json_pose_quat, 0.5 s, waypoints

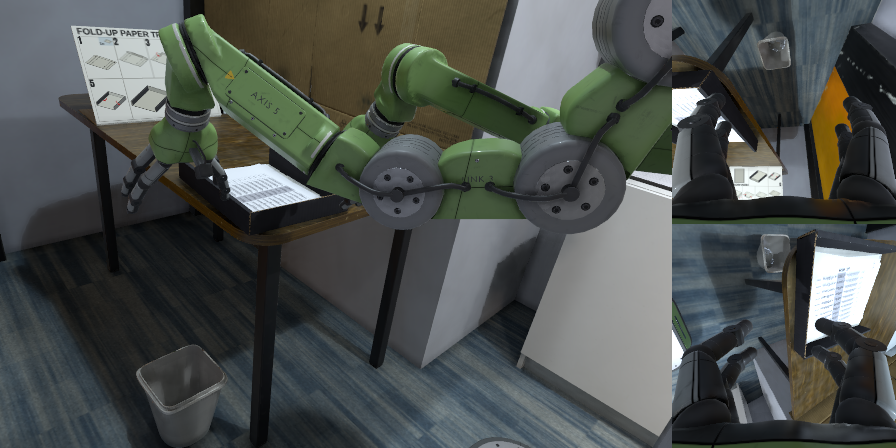R 502 194 879, 50 1 -87, 87 3 50, 69, tips 18 -43 147, 18 43 146, -18 42 147, -18 -42 146. L 599 461 869, 40 -4 -91, 8 100 0, 126, tips 18 74 147, 18 -74 147, -18 -74 147, -18 74 147. Base. Camera -80 716 1182, 67 -60 -44, -62 -78 12
{"right": {"position": [0.502, 0.194, 0.879], "rotation": [0.182, 0.674, 0.692, 0.183], "gripper": 0.069, "thumb": [0.018, -0.043, 0.147], "index": [0.018, 0.043, 0.146], "middle": [-0.018, 0.042, 0.147], "ring": [-0.018, -0.042, 0.146]}, "left": {"position": [0.599, 0.461, 0.869], "rotation": [0.207, 0.040, 0.978, -0.010], "gripper": 0.126, "thumb": [0.018, 0.074, 0.147], "index": [0.018, -0.074, 0.147], "middle": [-0.018, -0.074, 0.147], "ring": [-0.018, 0.074, 0.147]}, "base": [0.000, 0.000, 0.000]}

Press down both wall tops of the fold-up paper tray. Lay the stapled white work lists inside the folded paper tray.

{"done": true}
